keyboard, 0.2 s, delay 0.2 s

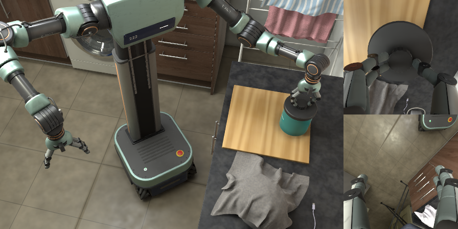R -413 1206 724, 0 100 0, 89 0 46, 126, tips 0 -75 146, 12 74 147, -12 74 147. L 540 1338 1064, -1 100 0, 99 1 -15, 44, tips 0 31 145, 12 -31 146, -12 -30 146. Base. Camera 1525, -2 80 60, 100 3 0

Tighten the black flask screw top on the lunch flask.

L> a9 r24 w17 z24 thumb 0 4 0 index 0 -3 0 middle 0 -4 0
